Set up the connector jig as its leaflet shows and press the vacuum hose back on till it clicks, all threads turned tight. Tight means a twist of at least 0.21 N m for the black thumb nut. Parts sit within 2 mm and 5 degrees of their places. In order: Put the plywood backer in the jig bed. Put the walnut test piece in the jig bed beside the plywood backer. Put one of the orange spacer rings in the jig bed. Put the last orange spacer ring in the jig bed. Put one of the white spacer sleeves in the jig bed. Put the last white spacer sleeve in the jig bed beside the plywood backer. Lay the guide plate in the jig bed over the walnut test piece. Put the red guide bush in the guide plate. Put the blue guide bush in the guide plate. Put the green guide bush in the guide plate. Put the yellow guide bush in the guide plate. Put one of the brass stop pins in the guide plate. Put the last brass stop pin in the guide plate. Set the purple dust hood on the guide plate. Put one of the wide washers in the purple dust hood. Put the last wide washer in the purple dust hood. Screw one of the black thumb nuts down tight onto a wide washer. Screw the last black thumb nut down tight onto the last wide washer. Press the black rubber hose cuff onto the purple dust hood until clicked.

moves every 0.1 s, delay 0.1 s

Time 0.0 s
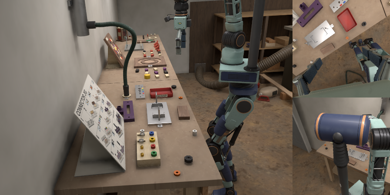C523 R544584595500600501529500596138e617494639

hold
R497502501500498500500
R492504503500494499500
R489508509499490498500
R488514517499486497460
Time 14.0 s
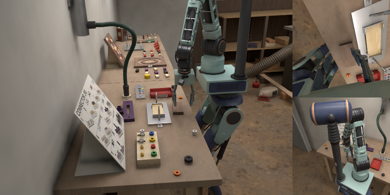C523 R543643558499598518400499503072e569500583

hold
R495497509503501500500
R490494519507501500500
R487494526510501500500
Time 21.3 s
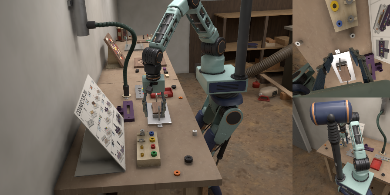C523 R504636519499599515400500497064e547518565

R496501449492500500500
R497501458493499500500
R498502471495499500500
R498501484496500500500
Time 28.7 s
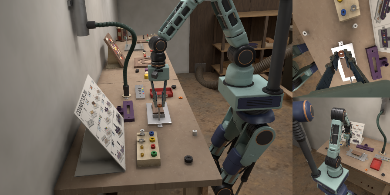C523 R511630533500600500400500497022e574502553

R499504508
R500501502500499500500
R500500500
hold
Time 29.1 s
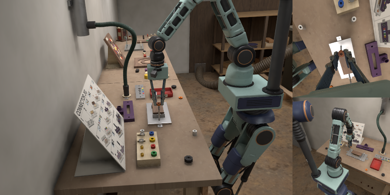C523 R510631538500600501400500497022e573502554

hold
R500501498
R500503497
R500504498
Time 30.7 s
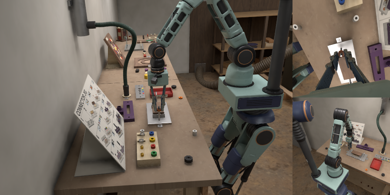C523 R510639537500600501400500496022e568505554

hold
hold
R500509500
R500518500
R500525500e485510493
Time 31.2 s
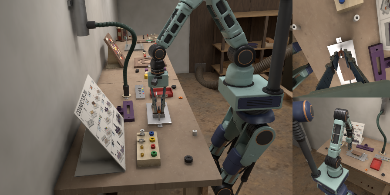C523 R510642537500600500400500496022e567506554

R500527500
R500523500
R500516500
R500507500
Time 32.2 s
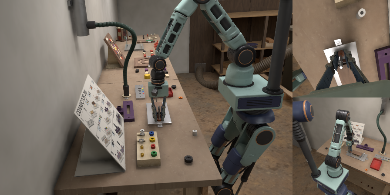C523 R510653537500600501400500496023e559511551

hold
R501499500
R501496500
R500486500
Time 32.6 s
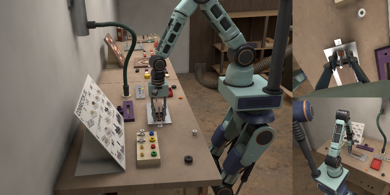C523 R510653537500600501400500496032e559511551

R500475500
R500464501
R501455503500501500500
R503450506500502500505
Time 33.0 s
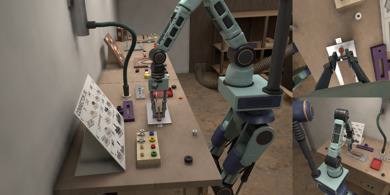C523 R510643537499600501400499497032e566506553

R505448509500503500500
R506452514500505499500
R508457520500507499500
R512465528500509499500
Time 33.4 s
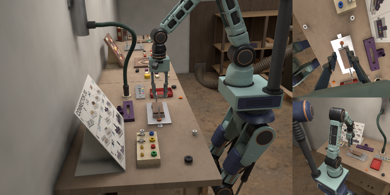C523 R512621541499600501400499502037e582498555

R516475536500512499500
R518490541500514499500
R520502545500515500500
R520512546500515500500
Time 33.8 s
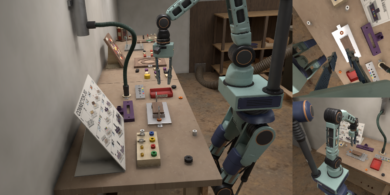C523 R520610556499600500402499519037e595495558

R519519544501515499500
R519525543501514499500
R519527542501514500500
R519527542501514500500
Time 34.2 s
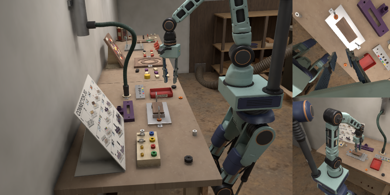C523 R529617575500600500408500540037e598494560

R518527541501513500500
R517528540501513500500
R517528539501513500500
R516528537500512500500
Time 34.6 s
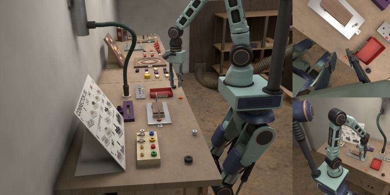C523 R538630593500600500419500558037e592496566

R515528534500511500500
R512525527501509500500
R508519517501506500500
R504511508501503500500
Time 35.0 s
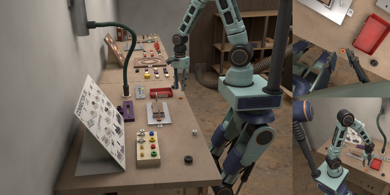C523 R545640606500600499429500570037e583500574

R501504503
R500501500
hold
hold
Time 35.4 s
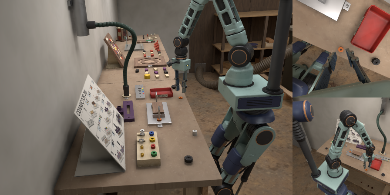C523 R546645609500600500432500573037e581501576

R499510499500501500500
R499520498500502500500
R499524499
R500521499
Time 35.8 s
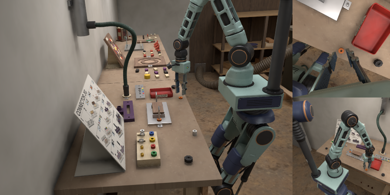C523 R546649609500600500433500574037e577503578

R500514499
R500507500500500500483
R500502501500499500500
R500500500500498500500
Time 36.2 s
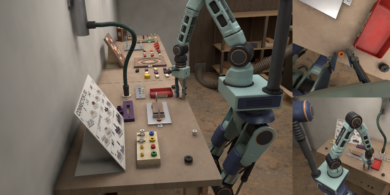C523 R546656608500600500433500574037e573506582

hold
R500500500500500500494
R500500500500500500500
hold
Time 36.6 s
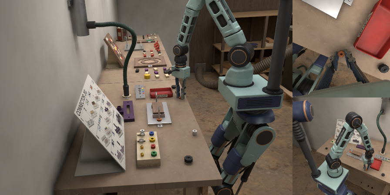C523 R546656608500600500432500573023e573506582

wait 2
R500496500
R499491499
R495483496500497500500
R488475492500494500500
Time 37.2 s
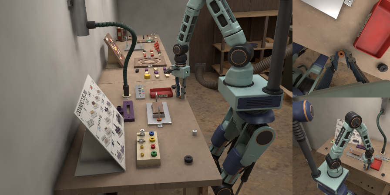C523 R546654608500600500431500573023e574505581

R478471484500490500500
R469470478500486500500
R464473474500483499500
R461476473500482500500
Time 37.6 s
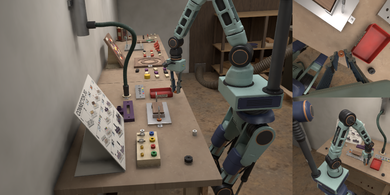C523 R539643603500600501423499564023e579501573

R460478472500482500500
R462481473500482500500
R465487475499483500500
R469492478499486501500
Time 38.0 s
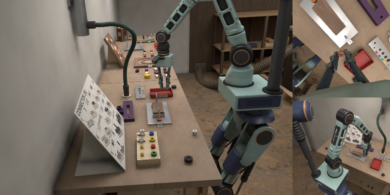C523 R519632591501600502407500538023e578501568

R479499485499491501500
R489504491500495501500
R495505497
hold
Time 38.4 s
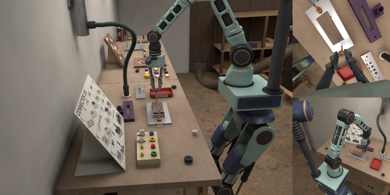C523 R509631584500600501403500523023e573503568

hold
hold
R501501500
R501503500
R500504500
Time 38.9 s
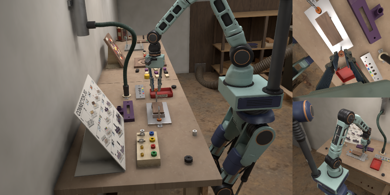C523 R509631584500600501403499523023e573503568

R500504500e496502497
R500505500
R500505500
R500503500500499500500
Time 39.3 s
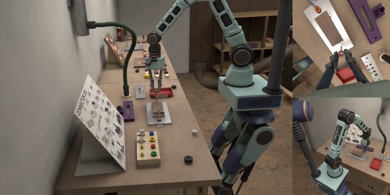C523 R509633584500600501403499523023e571504567

hold
hold
R500505500
R500510500
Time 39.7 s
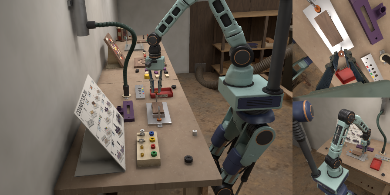C523 R509634584500600501403499522023e571504567

R500512500
R500510500
R500506500
hold
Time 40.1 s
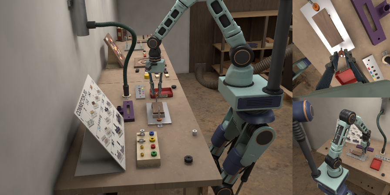C523 R509638584500600501403500522023e568506568

hold
R500508500
R500517501
R500525501
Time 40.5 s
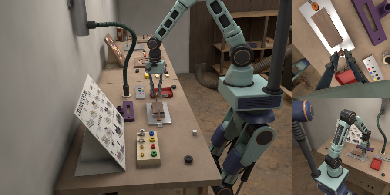C523 R509640584500600501403499522023e567506568

R500527500
R500523500
R500516500
R500508500
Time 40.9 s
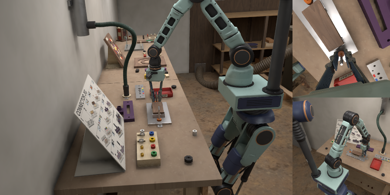C523 R509650584500600501403500522023e560511570

R500502500
hold
hold
R500501500500500500510
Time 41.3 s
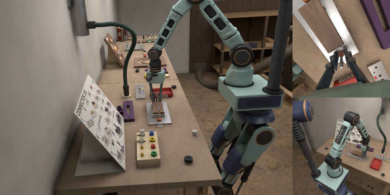C523 R509653584500600501403499522023e559512571

R500501500500500500509
hold
hold
R501499500
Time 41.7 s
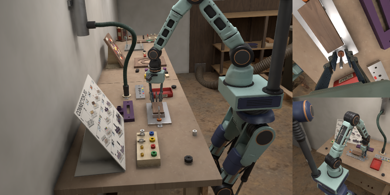C523 R508653584499600501403499522032e559512571

R501495500
R500487500
R500478499
R498473493
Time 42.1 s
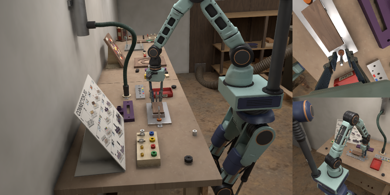C523 R509649584500600501403499522032e561511570

R496474483
R493479470500499499500
R491484458500497499500
R489489451500497500500
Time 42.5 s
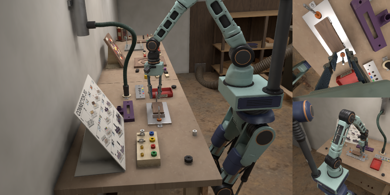C523 R506639575500600501402500521032e566506566

R489494449500498500500
R488498447500497500500
R489501448499497500500
R489503448499498500500
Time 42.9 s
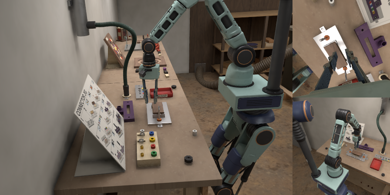C523 R500636552500600502401500517032e565507557

R489503448499498500500
R489504448500497500500e489511475
R488505449500497501500e489513474
R489507450499497501500e488514476
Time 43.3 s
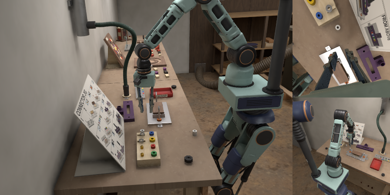C523 R494638530500600501401500513032e560511547

R490509453499498500500
R492510463499498500500
R495511475
R497508489
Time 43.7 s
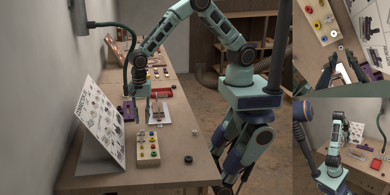C523 R489642512500600501400500510032e554517538

hold
hold
hold
R500500500
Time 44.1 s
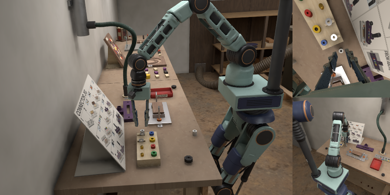C523 R489643510500600500400500510032e552519536

R500501500
R501507500500498500500
R501514500500496500500
R500518500500497500500
R500519501500498500500
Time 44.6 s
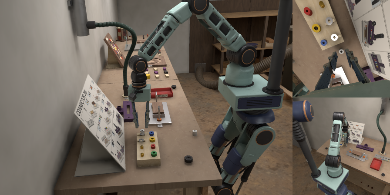C523 R489646510500600500400500507032e551520536

R500517500
R500513500
R500508499
R500504500500500500483
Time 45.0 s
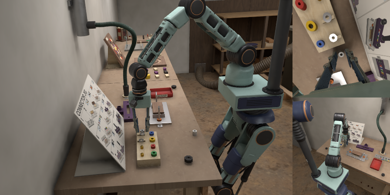C523 R489654510500600500400500505032e548524535

R500502500500499500500
R500500500500498500500
hold
hold
